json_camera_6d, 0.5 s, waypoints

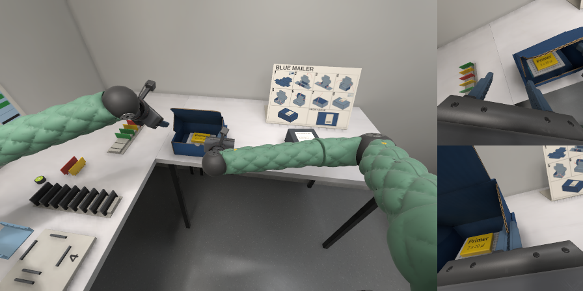R 16 -48 767, 13 -51 85, 99 10 -9, 2. L -227 -105 683, 14 3 99, 74 66 -13, 70. Base. Head -7 42. Camera 1386, 0 -73 -68
{"right": {"position": [0.016, -0.048, 0.767], "rotation": [0.034, -0.856, -0.517, 0.991, 0.096, -0.094], "gripper": 0.002}, "left": {"position": [-0.227, -0.105, 0.683], "rotation": [0.654, -0.754, -0.067, 0.744, 0.656, -0.127], "gripper": 0.070}, "base": [0.000, 0.000, 0.000], "head": [-0.128, 0.740]}

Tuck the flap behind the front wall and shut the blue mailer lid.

{"right": {"position": [0.016, -0.049, 0.766], "rotation": [0.034, -0.851, -0.523, 0.991, 0.098, -0.095], "gripper": 0.000}, "left": {"position": [-0.162, -0.177, 0.645], "rotation": [0.979, -0.203, 0.019, 0.193, 0.896, -0.400], "gripper": 0.070}, "base": [0.000, 0.000, 0.001], "head": [-0.127, 0.739]}
